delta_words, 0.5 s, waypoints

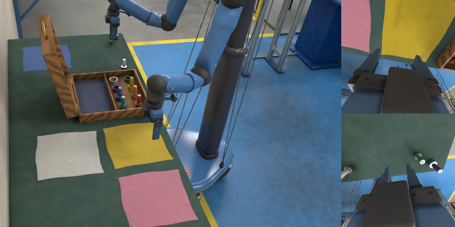R -212 1054 1927, 0 100 -1, -34 1 94, 43. L 39 1031 1130, 0 100 0, -35 0 94, 94. Base. Camera 1162, 7 64 77, 99 -11 0

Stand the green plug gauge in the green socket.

R left 24 down 11 away 66 tipaway 0 L right 0 B500500500
